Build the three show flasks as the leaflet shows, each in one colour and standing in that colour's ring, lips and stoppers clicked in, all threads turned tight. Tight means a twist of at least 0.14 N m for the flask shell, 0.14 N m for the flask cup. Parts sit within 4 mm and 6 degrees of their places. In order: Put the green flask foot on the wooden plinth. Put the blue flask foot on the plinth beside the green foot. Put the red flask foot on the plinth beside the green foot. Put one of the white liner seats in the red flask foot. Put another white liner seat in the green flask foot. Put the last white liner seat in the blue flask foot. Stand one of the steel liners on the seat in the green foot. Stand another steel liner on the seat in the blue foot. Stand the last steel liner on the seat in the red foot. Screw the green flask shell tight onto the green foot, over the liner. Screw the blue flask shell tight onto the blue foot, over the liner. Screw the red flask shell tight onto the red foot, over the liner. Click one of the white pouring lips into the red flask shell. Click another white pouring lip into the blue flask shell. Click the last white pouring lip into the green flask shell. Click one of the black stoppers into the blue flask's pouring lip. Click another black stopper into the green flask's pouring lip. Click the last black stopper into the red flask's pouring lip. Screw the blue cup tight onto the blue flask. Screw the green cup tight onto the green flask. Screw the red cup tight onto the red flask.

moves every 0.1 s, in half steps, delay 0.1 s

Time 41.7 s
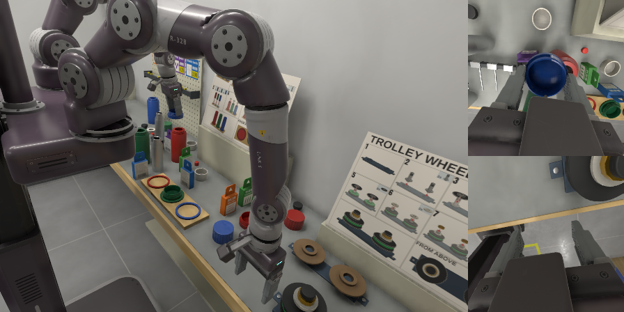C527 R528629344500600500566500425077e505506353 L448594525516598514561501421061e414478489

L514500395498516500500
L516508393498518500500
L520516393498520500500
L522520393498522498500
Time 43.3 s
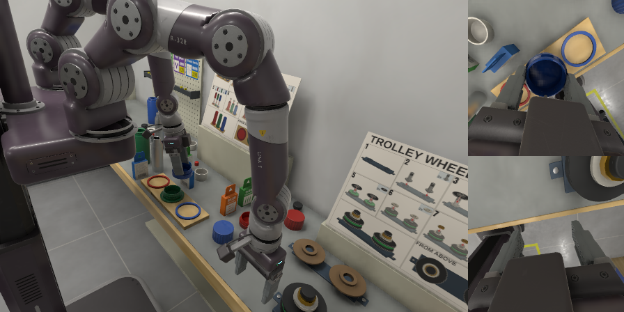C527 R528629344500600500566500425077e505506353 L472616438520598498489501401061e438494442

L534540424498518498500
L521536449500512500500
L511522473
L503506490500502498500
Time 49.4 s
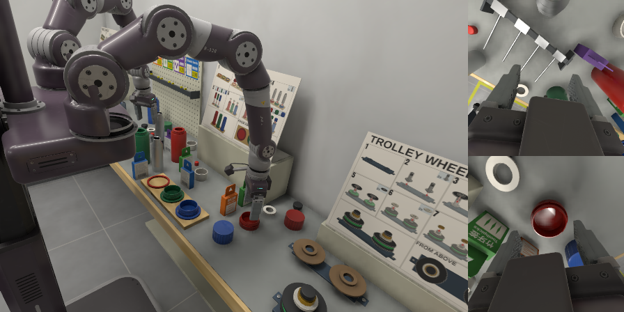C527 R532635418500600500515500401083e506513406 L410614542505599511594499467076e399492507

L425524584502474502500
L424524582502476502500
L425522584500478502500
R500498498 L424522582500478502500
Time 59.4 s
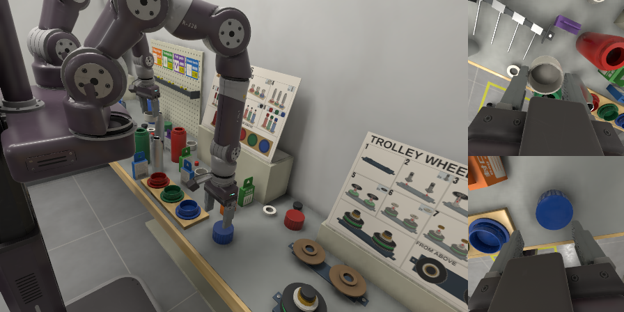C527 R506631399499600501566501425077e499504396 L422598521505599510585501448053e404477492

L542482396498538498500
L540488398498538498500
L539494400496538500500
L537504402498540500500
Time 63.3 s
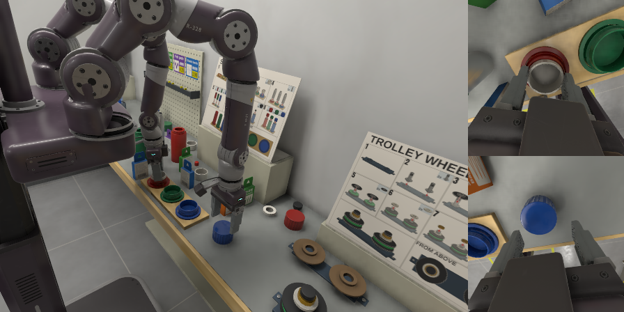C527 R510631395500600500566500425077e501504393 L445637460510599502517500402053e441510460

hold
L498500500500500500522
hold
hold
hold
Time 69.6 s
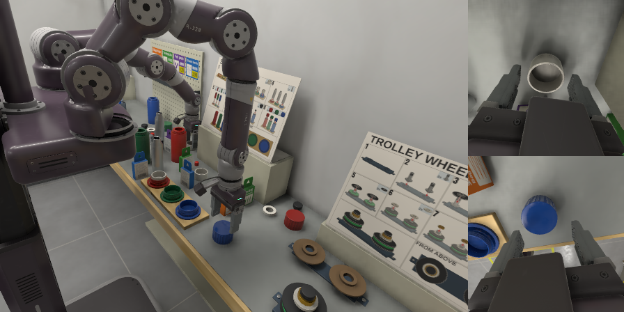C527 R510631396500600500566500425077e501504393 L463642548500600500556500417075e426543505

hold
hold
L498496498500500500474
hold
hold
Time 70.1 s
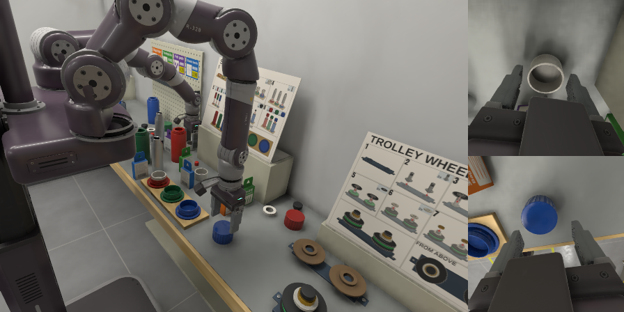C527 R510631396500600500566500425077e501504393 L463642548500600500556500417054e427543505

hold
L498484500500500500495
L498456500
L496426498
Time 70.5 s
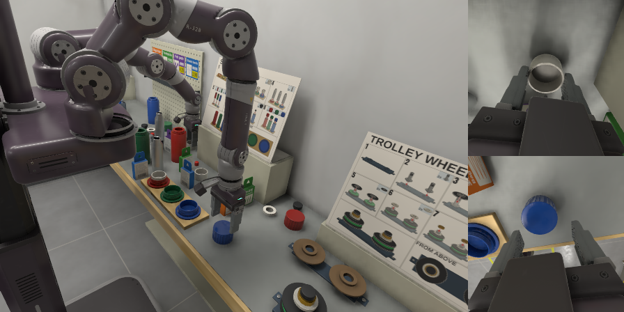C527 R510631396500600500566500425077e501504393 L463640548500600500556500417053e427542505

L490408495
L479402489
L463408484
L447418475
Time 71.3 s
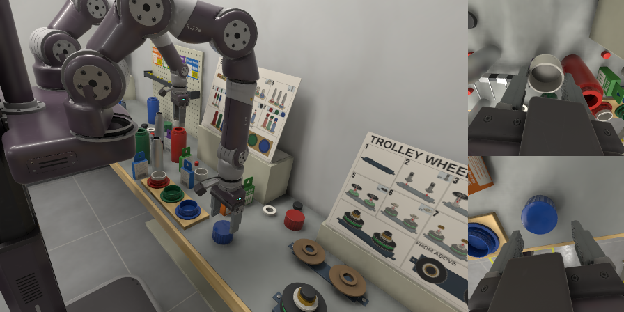C527 R510631396500600500566500425077e501504393 L447607540501600501557500418053e418503501

L420448434498498502500
L428450426498498502500
L435456417498498502500
L449462409
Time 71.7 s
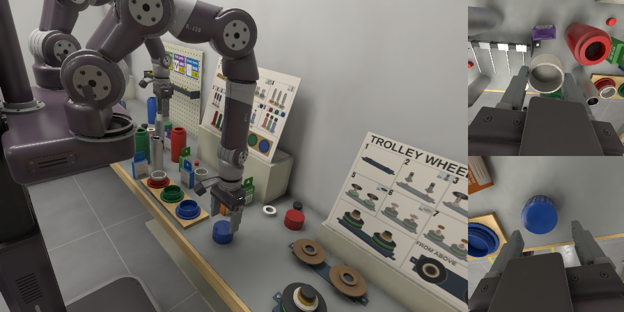C527 R510631396500600500566500425077e501504393 L431597526500600501558501418053e408486492

L464470400498496502500
L482478395
L498488394
L514496395496498500500
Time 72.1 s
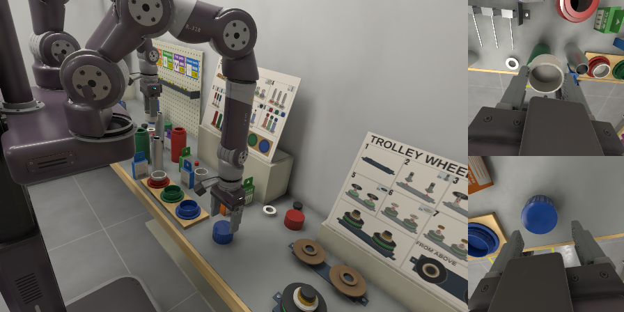C527 R510631396500600500566500425077e501504393 L426592505500600502559501420053e403475479

L526504396496496500500
L535514400
L541524402498498498500
L545532405498498498500
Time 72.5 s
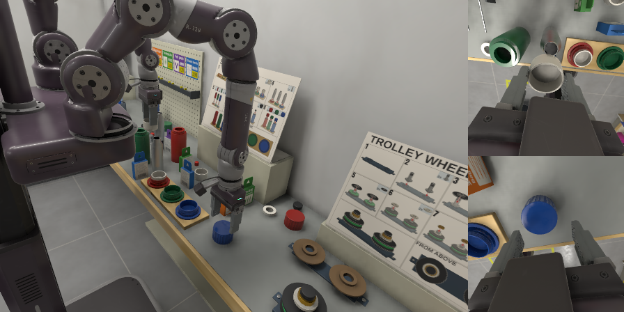C527 R510631396500600500566500425077e501504393 L432594484499600501561501421053e406473468

L549538409498498498500
L551544413498498498500
L553548415498498498500
L556550417498498498500
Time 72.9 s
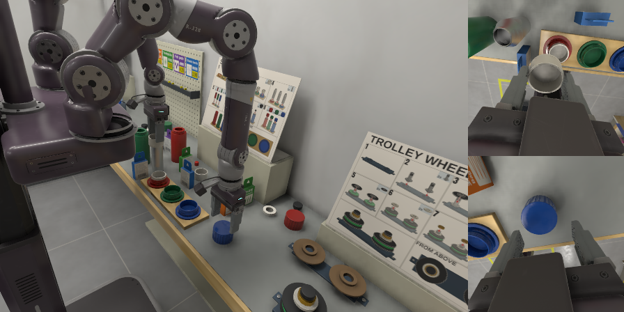C527 R510631396500600500566500425077e501504393 L443602466499600501562502422053e417479460

L556550417498498496500
L556552419498498496500
L556554423498498498500
L547552435498498498500
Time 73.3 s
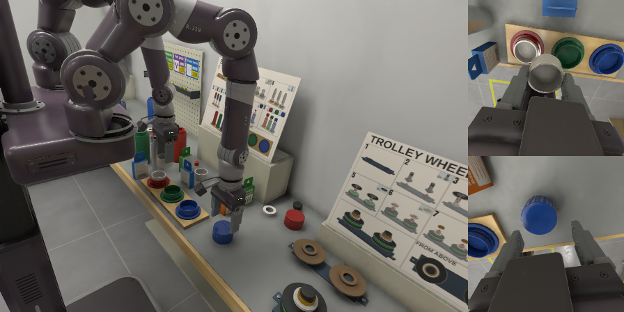C527 R510631396500600500566500425077e501504393 L455613449499600501563501423053e429490450

L532548456
L517534475
L507516490
hold
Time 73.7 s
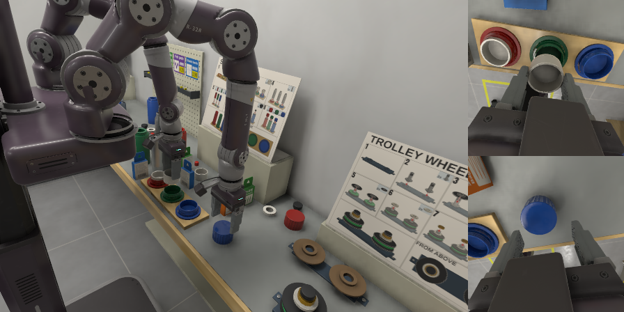C527 R510631395500600500566500425077e501504393 L461622441500600500564501423053e436500443

hold
hold
L498520496
L500540496
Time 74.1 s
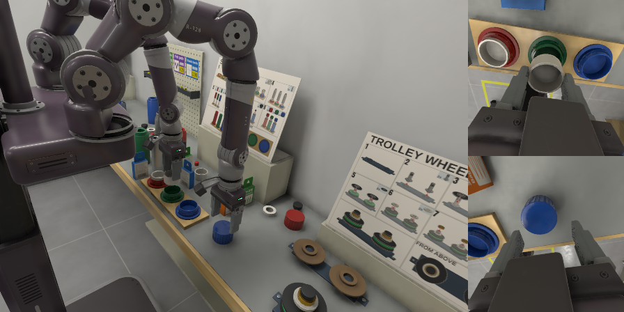C527 R510631395500600500566500425077e501504393 L462623441500600500564500423053e436500443

L500546496
L500540498
L498534500
L496530500
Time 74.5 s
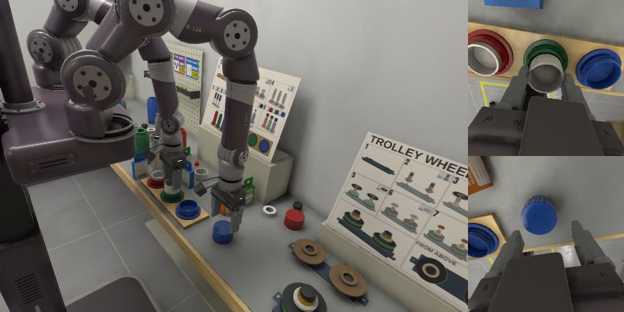C527 R510631396500600500566500425077e501504393 L462632440500600500564500423053e439508442

L496524500
L498520500
hold
hold
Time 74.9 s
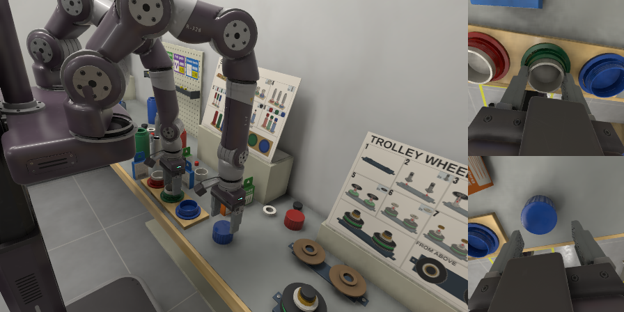C527 R510631396500600500566500425077e501504393 L462637440500600500564500423053e441513442

L498502500500498500516
hold
L496502500500500500500
hold
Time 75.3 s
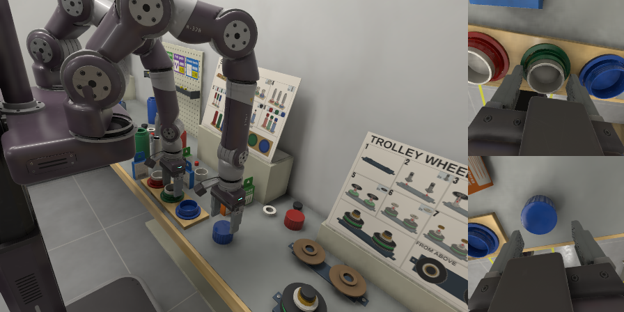C527 R510631396500600500566500425077e501504393 L462638440500600500565500424069e441514442

R496496504 L496494502
R489484523 L493472514
R482468545 L488448533
R476454569 L479430553
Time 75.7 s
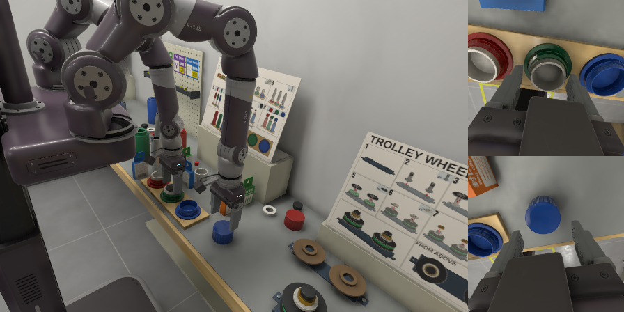C527 R509629399500600500566500425077e501503395 L461634442500600500564500423069e440512443

R471448584 L472424572
R469446590 L470422580
R471450588 L470426580
R474464572 L476440567
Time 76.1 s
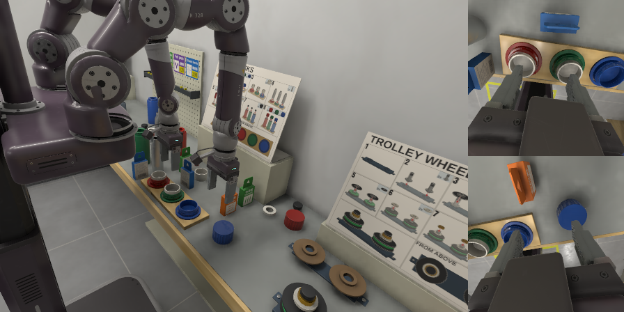C527 R504618416501600500566499425077e496493409 L456618457501600500564499423069e434497453

R477476555 L479458555
R479484547 L481468547
R477486551 L479466553
R472488568e485498521 L474462574e462476542
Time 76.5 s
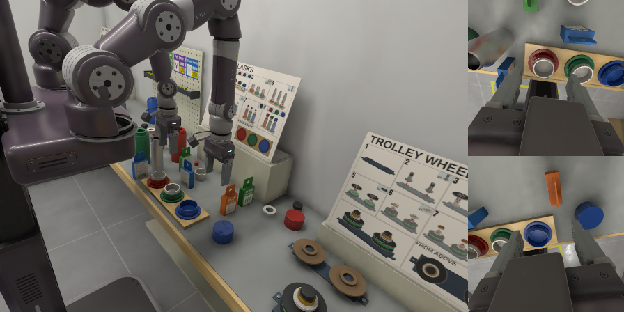C527 R501612429501600499566499425077e491487420 L452610468500600500564500423069e427489461

R468494582e461504550 L467462594
R469502592500498500500 L462466604
R471512594 L460472608
R471526592 L462480610
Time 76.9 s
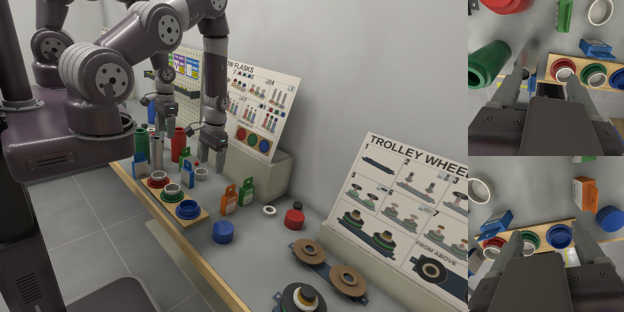C527 R494612446500600499566500425077e483487430 L446603488500600499564499423069e419483471

R471536592 L462484610
R471546592 L462488608500498502500
R471552592 L462492608
R473556590 L460496610502500500500
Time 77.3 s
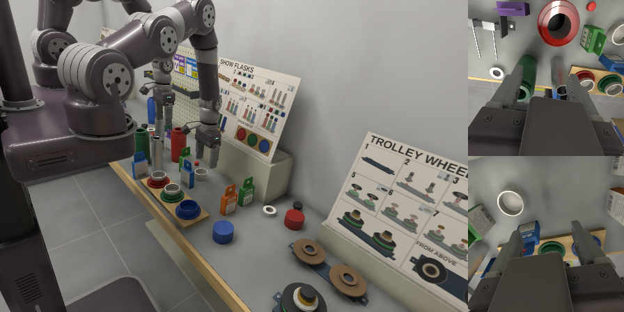C527 R488620466500600499566500425077e476497441 L438600511500600499565499424069e413483483

R476554579 L460498610
R481548555 L462500610
R490538531 L462500608
R497520512 L462500608
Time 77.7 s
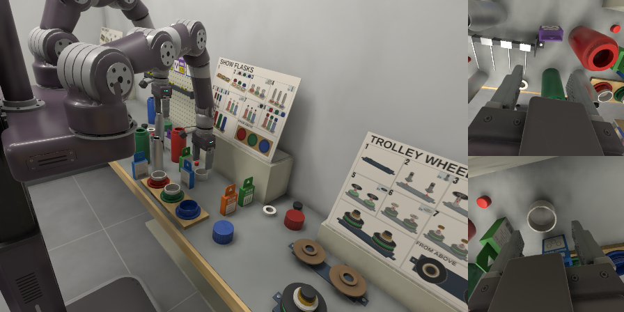C527 R484631480500600499567500425077e471512449 L430600534501600499564498424069e407487495

L462500608
R500498498 L462504608
L465510600
L474518576
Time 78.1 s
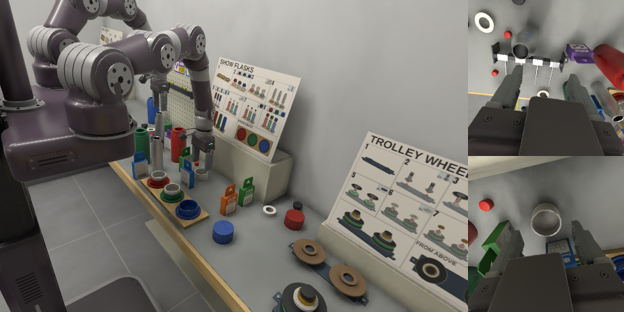C527 R483633481500600500567500425077e470515450 L422601557500600499565499424069e402496507

L483520547
L491510519
hold
L500498498
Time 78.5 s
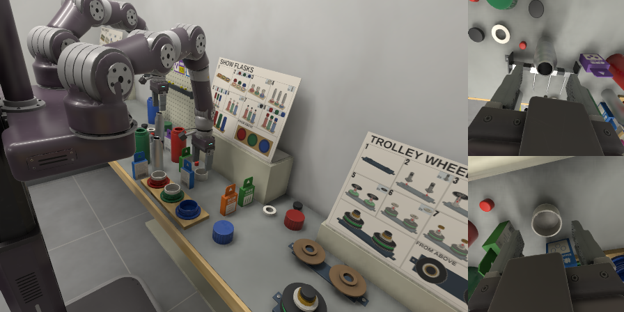C527 R484633481500600500567500425077e470515450 L419604565500600499565499424069e400504514

L500498498
hold
hold
R502500496 L502498498
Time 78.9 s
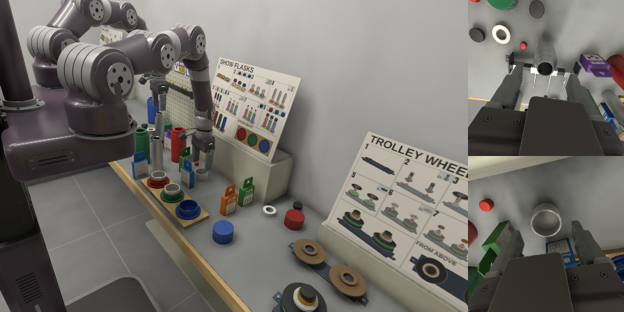C527 R483633481500600500567500425077e470515450 L419604566500600500565500424069e400504514

L502496496
hold
hold
hold
R500516498
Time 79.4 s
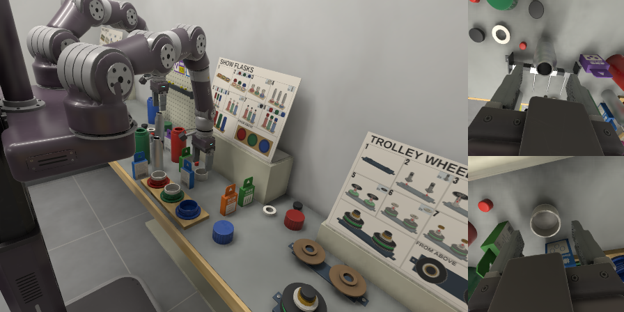C527 R484633481500600500567500425077e471515450 L419604565500600500565500424069e400504514

R500534498
R500542498500498498500
R500534498
R498520498
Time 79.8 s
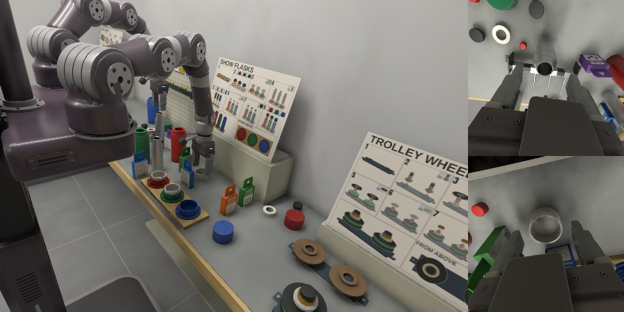C527 R484639481500600500567500426077e471520450 L419604565500600500565500424069e400504514

hold
hold
hold
hold
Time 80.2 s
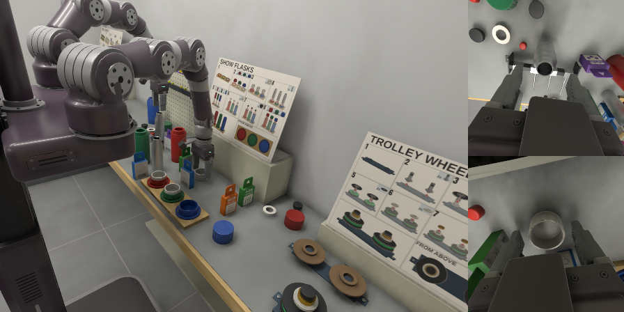C527 R484642481501600500567500426077e470523451 L419604565500600500565500424069e400504514

hold
R502498496
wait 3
R500498498500500500473
hold
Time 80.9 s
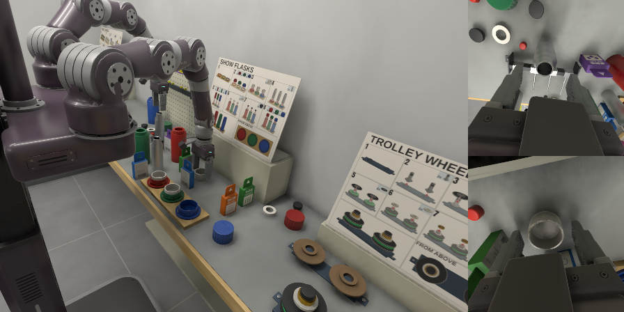C527 R484642481501600500567500426077e471523451 L419604565500600500565500424069e400504514

hold
hold
hold
R498498496500500500495
R500484496
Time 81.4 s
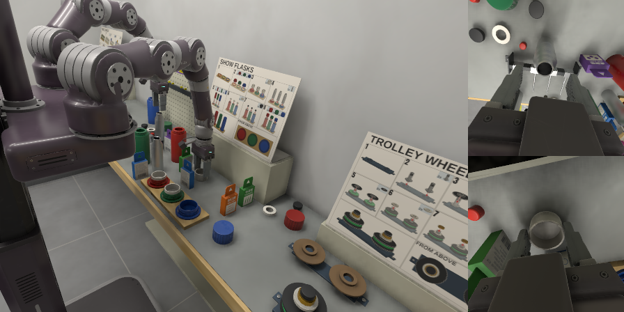C527 R484642481501600500567499426054e471523451 L419604565500600500565500424069e400504514

R502458494
R509434481
R516420465
R521420449
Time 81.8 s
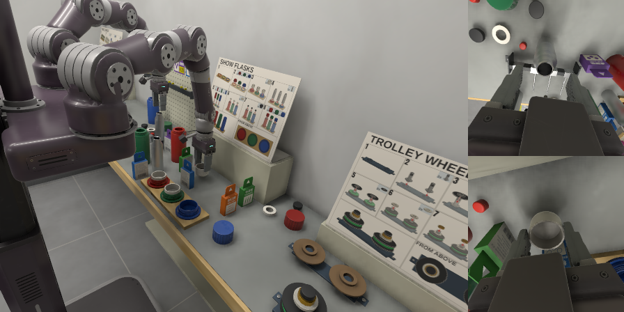C527 R485632479501600500567500426054e471515450 L419604566500600500565500424069e400504514

R524432435
R526448422
R523464411
R514480399
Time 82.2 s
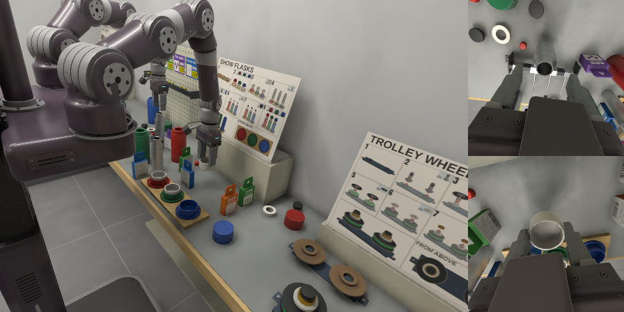C527 R490619465501600501567500426054e476499442 L419604565500600500565500424069e400504514

R504490392
R492500390
R478508393
R466512398
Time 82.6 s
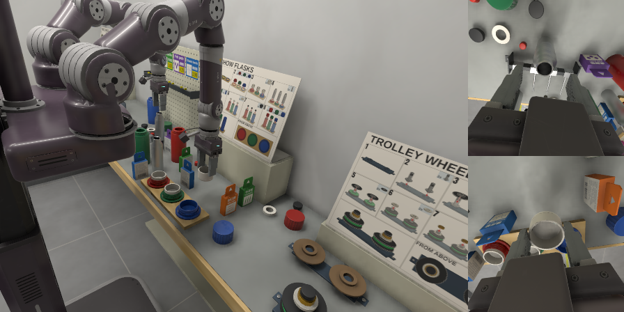C527 R490618443501600500567500426054e482492434 L419604565500600500565500424069e400504514

R457512402500500500500
R457512414 L500498498
R460510434
R474506459
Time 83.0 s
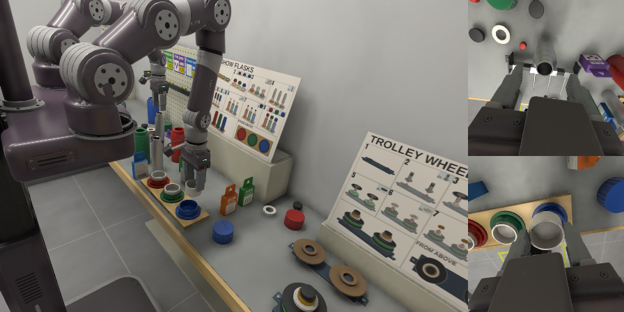C527 R482621425500600501567500426054e486494430 L419604565500600500565500424069e400504514

R487502481
hold
hold
hold
hold
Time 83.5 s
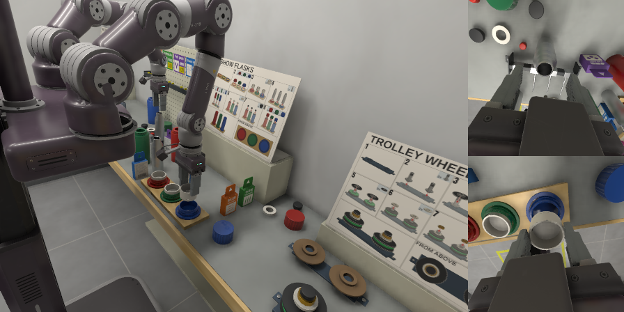C527 R480622422500600500567500426054e487496430 L419604565500600500565500424069e401504514

R502522500 L500526496500500500497
R502544500 L498556498
R502550500 L498584498
R500540498 L498594500502498500500
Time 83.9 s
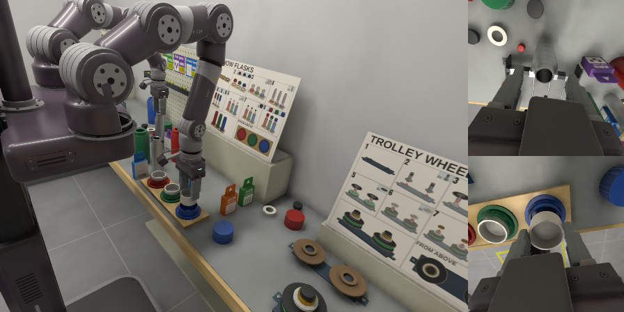C527 R480628422500600500567500426054e489501431 L419612566500600499565499424066e401508515

R500534498500500500500 L498584498
R498530496 L498562498
R498524496 L500530496
R500518496 L500508496
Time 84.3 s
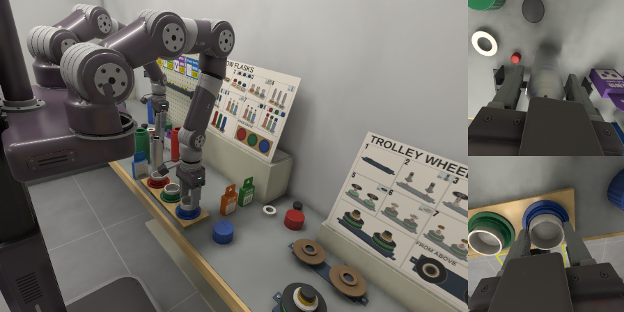C527 R480636422500600500567500426054e490510433 L419628566500600499565500424066e402522518

R500510498 L500498498
hold
R500502498
hold
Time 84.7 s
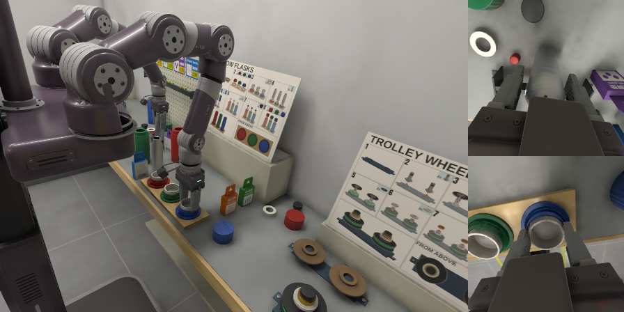C527 R480637422500600500567500426054e490512433 L419629566500600500565500424066e402523518

R500498498500500500500
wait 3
R500500498500500500516 L500496496500500500473
hold
hold
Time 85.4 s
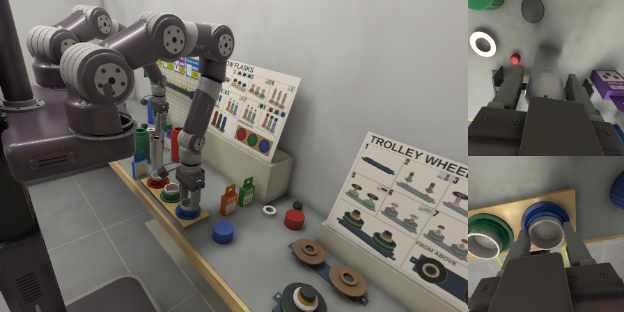C527 R480637422500600499567499426062e490512433 L419629566500600500565500424066e402523518

L500498498
hold
hold
R500496496 L500496498
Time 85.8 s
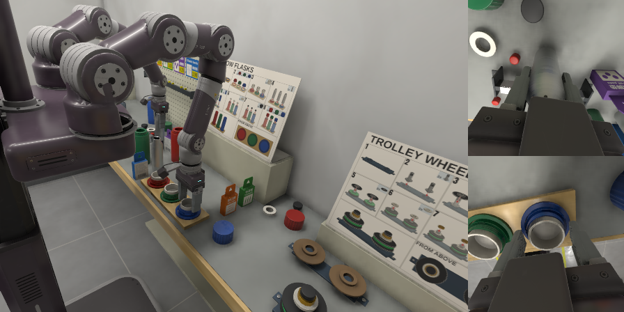C527 R480637422500600499567499426070e490512433 L419629566500600500565500424046e402523518

R502478496 L500474498
R506454492 L500446496502500500490
R517430483 L501420488
R528416470502502502500 L505410476
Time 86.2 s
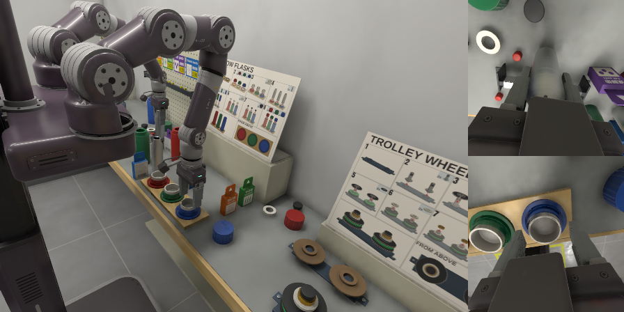C527 R481631421500600499567499426070e490507432 L419622566500600501565500424046e402519517

R540410462 L512408459
R546412455 L519416443
R550416453 L524426429
R552420453 L527434416
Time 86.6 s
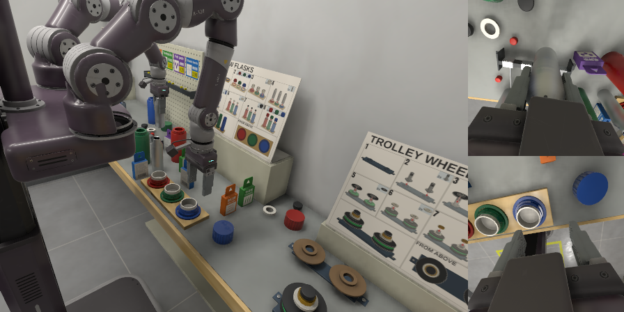C527 R490612413500600501567501425070e493488417 L422604557500600501565501424046e402501510

R553422453 L529438408
R555422451498502500500 L531440404
R555422451 L531444404
R555422451 L531446406
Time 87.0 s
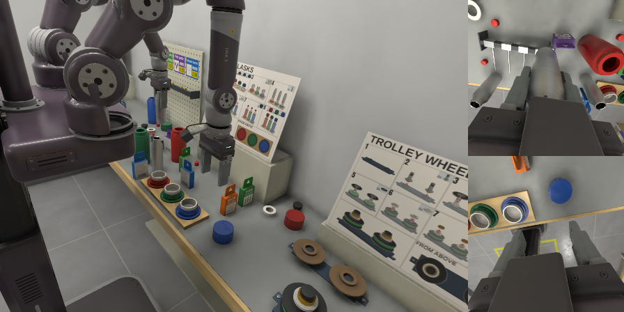C527 R501596403500600500566500425070e490472400 L428592538500600502565501424046e404485498

R548436457 L531452404
R536452468 L531458404
R521472481 L531466404
R508488492500500500500 L533474402
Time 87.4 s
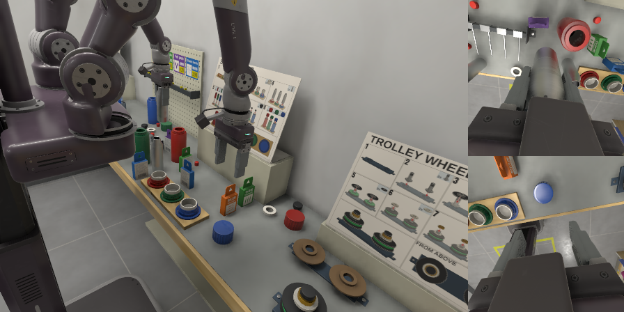C527 R510584396500600500566500425070e484463389 L435583518500600502565501424046e405475483

L532484398
L532492396
L532502396
L532510396
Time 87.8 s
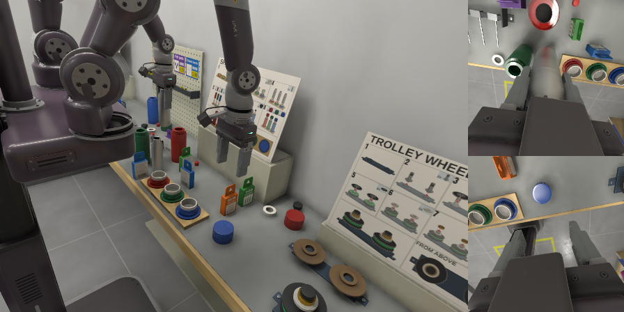C527 R510583395500600500566500425070e483462388 L443580497500600501565501424046e406470471

L530520398
L533530400
L531538400
L531544402
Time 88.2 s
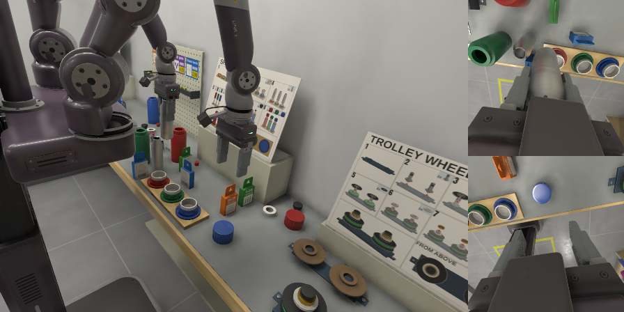C527 R510583395500600500566500425070e483462388 L450585476500600501565501424046e411471462

L531546404
L531548404
L529546404
L529546406
